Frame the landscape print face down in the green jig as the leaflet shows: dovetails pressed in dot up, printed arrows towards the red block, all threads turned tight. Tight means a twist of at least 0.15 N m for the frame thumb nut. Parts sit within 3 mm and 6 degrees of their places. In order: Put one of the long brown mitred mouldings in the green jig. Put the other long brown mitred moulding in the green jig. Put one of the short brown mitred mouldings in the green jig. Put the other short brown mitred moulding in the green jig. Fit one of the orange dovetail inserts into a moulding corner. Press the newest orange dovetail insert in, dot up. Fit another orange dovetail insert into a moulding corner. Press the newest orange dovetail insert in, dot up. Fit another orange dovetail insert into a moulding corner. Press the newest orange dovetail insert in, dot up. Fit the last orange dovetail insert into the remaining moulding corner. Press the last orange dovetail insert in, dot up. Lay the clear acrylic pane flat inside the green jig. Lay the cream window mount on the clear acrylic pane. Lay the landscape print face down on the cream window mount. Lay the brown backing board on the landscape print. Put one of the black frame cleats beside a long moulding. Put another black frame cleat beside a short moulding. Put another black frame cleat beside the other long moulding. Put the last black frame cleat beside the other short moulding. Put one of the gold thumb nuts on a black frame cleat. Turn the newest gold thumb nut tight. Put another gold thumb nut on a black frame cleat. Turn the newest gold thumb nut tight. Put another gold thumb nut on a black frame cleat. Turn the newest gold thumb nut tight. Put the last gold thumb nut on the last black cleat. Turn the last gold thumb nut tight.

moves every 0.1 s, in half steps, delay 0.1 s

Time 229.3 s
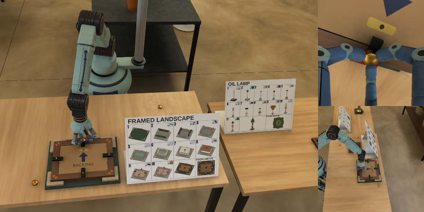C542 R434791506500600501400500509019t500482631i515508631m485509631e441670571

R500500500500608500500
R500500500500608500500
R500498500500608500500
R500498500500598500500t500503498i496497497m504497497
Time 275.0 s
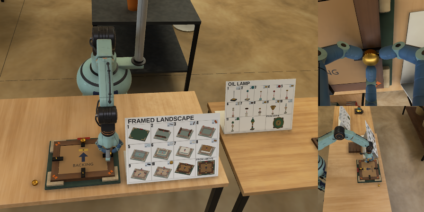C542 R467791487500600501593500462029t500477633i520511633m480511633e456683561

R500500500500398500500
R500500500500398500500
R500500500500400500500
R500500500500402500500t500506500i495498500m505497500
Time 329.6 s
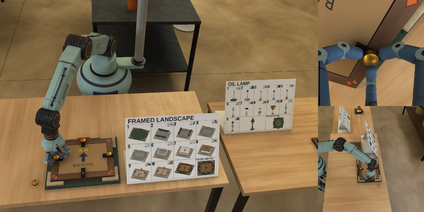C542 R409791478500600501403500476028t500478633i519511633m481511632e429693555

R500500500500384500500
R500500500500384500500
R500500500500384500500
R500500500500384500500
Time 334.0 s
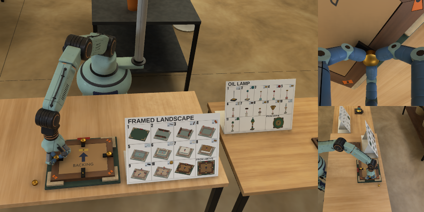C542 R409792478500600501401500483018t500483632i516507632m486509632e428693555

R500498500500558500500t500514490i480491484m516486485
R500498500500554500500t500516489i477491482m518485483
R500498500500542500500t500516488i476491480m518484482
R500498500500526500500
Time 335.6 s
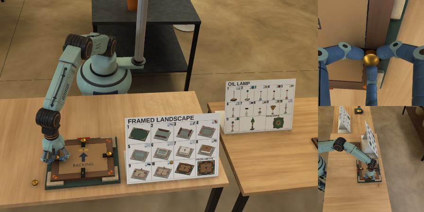C542 R409792478500600500403500525026t500478632i520508632m483511632e429692555

Rm498500500
Ri500501500
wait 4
R500502500
hold
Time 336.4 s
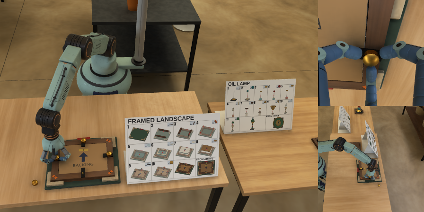C542 R409792478500600500403500525031t500476632i521511633m480512632e429692555

hold
hold
R500484500
R500466500
R500450500
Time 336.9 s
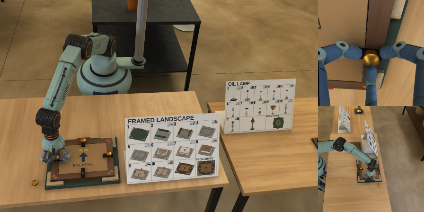C542 R409791478500600500403500525031t500476632i521511633m480512632e429692555

R500442500
R500450500
R500464500
R500480500
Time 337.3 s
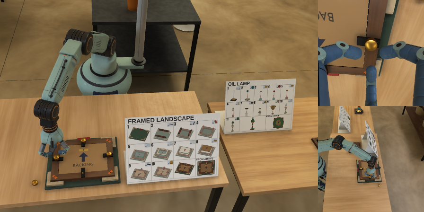C542 R409779478500600500403500525031t500476632i521511633m480512632e429687558

hold
hold
hold
B500499500
B500495500
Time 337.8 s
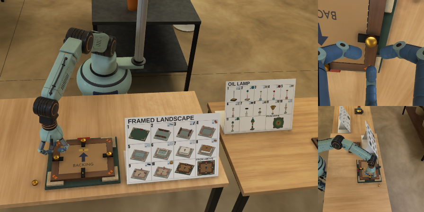C542 R409777478500600500403500525031t500476632i521511633m480512632e429687558

B501489500
B502483500
B502477500
B502473500
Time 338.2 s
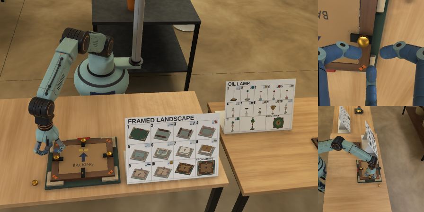C542 R404777477500600500403500525031t500476632i521511633m480512632e425687557

B503470500
B503467500
B503465500
B503465500
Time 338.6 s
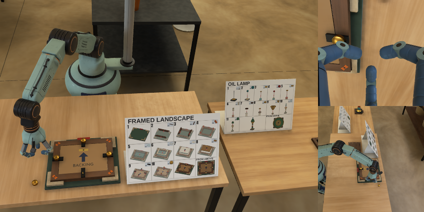C542 R391777473500600500403500525031t500476632i521511633m480512632e413687554

B503465500
B503467500
B502469500
B502472499
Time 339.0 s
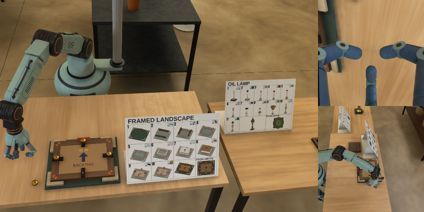C542 R376777470500600500403500525031t500476632i521511633m480512632e398687550

B502476499
B502480500
B501486501
B501492500
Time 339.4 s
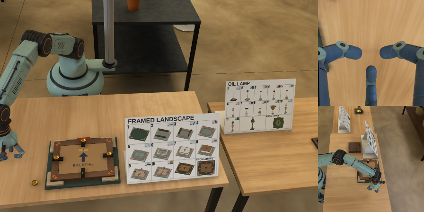C542 R366777467500600500403500525031t500476632i521511633m480512632e387687548

hold
hold
R506486497500494500500t500498500i501502500m497501500
R511476494500484500500
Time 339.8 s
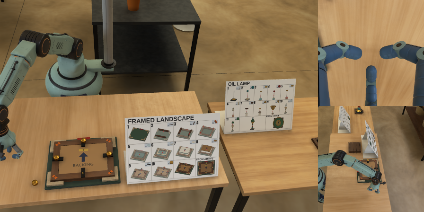C542 R365777467500600501403500525031t500476632i521511633m480512632e385687547

R520488489500468500500
R530508482500452500500
R540522478500438500500i501500500
R546528472500428500500
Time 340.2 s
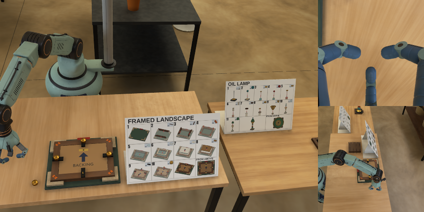C542 R370775464500600500400500496035t500474632i522513633m478513632e387688546

R550534471500424500500
R550536471500422500500
R551536472500422500500
R548536472500424500500
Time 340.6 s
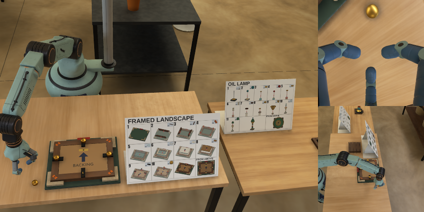C542 R381783457500600501419500442036t500474632i522513633m477513632e391695541

R547536474500428500500
R541536476499438499500
R528538483499456499500
R516536490500474500500
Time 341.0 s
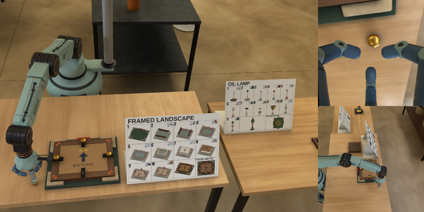C542 R391791452500600501457501410036t500474632i522513633m477513632e396705536

R506522497
hold
hold
hold
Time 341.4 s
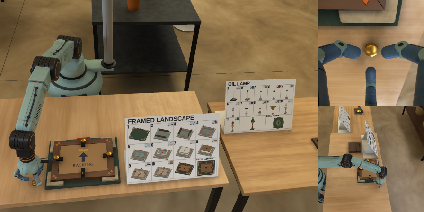C542 R392795451500600501465501407036t500474632i522513633m477513632e397709535

hold
hold
hold
R499500499
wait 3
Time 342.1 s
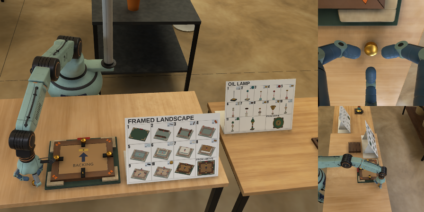C542 R392795451500600501464501407036t500474632i522513633m477513632e397710535

R500516500
R500530500
R500534500
R500526500
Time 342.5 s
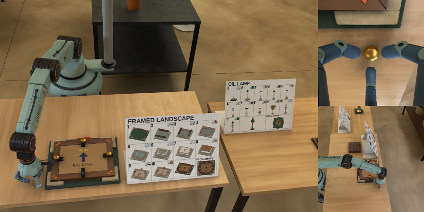C542 R392799451500600501464501407036t500474632i522513633m477513632e396711534

R500514500
hold
hold
Rt500506500i495497500m505498500
Rt500502500i497499499m503499500
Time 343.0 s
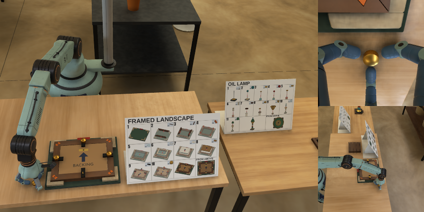C542 R392802451500600501464501407035t500474632i522513633m478513632e397713534

Rt500508496i489494493m511494494
Rt500503500i496498500m504498500
Rm502498502
Rt500500501i498499500m502499500
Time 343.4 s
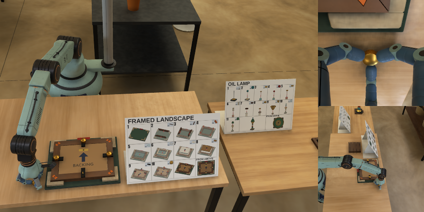C542 R392801451500600501464501407021t500481631i515509631m484509631e396713534

Rt500508494i487492490m513492490
Rt500515489i479488481m521488481
Rt500516488i479488480m521488480
Ri479488481
Rt500516489
hold
Rt500515489m521488481
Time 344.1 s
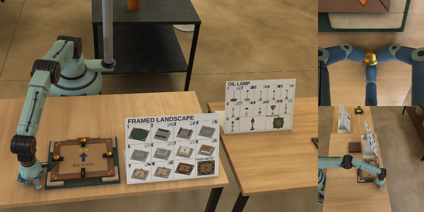C542 R392801451500600501464501407019t500482631i514509630m485509630e397713534

R500498500500498500500i480488482m520488482
R503478500499494499500
R507456501499488499500t500514490i480488483
R518450504500462500500
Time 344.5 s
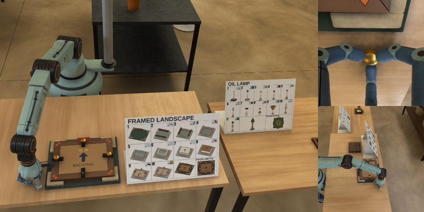C542 R392800451500600501466501406019t500482631i514509630m485509630e397711534

R531458506500434500500
R540468506500420500500
R544478507500416500500i481489483m519489483
R544484507500414500500
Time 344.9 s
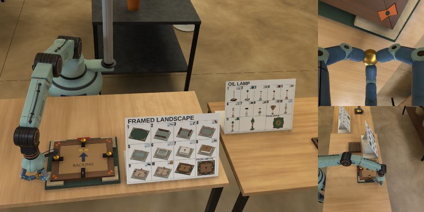C542 R398791452500600500508500400019t500482631i514508630m485509630e399705536

R544488507500414500500
R545492509500412500500
R545494509500414500500
R545494509500412500500
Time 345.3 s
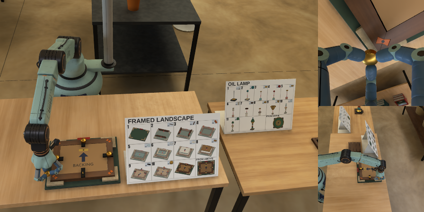C542 R407788454500600500568500426019t500482631i514509630m485509630e404702538

R544494507501412501500
R544494507500412500500
R544496510500414500500
R544494510500414500500
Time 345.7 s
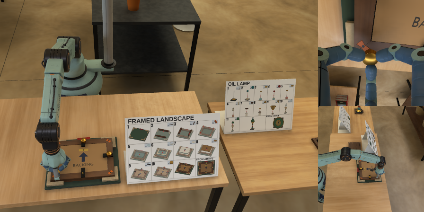C542 R417787455500600501599500484019t500482631i514509630m485509630e409700539

R544494507500414500500
R545496509500414500500
R545498509500414500500
R545498509500412500500
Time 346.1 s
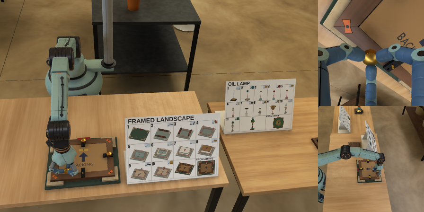C542 R427786458500600501588500548019t500482631i514509630m485509630e414699540

R542498509500414500500
R541498507500418500500
R537500506500426500500
R531510506500442500500
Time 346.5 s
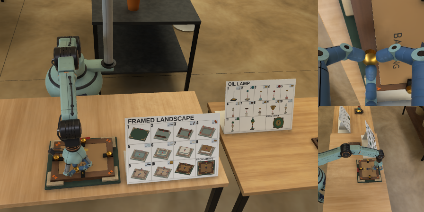C542 R437785459499600501541500591019t500482631i514509630m485509630e418699541

R521520504499458499500
R511516503499476499500
R504504501500492500500
R500500500
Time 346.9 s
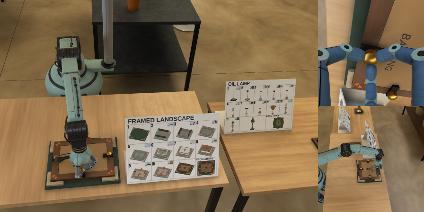C542 R442788460500600500509500600019t500482631i514509630m485509630e421700541

hold
Rt500513491
R500502500499500501500
R500506500
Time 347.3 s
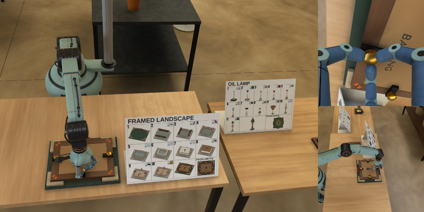C542 R442788460500600500508500600019t500482631i514509630m485509630e421700541

R501510501499500501500
R500510500
R500508500
R500508500
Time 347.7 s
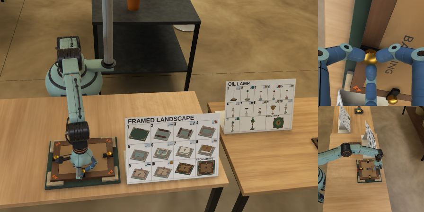C542 R442790460499600499508501600019t500482631i514509630m485509630e421701541

hold
hold
R500502500501524501500i480488482m520489483
R500500500501552501500
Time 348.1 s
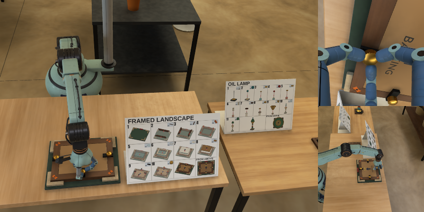C542 R442790460499600499510501599019t500482631i514508630m485509630e421701541

R501500499500582500500
R501500499500604500500
R501500499500612500500
R501500499500616500500
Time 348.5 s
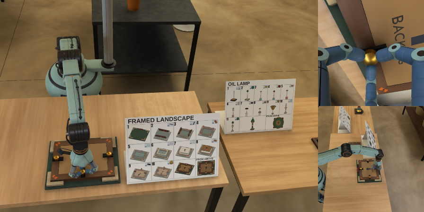C542 R442790460498600501569501572019t500482631i515508630m486509630e421702540

R500500500500616500500
R500500500500614500500
R500500500500614500500
R500500500500614500500
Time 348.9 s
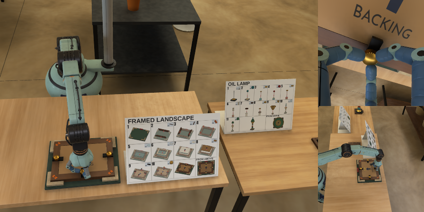C542 R442790460499600502600501493019t500482631i515508630m486509630e421703540

R499500499500614500500
R499500499500614500500
R500500500500616500500
R500500500500614500500
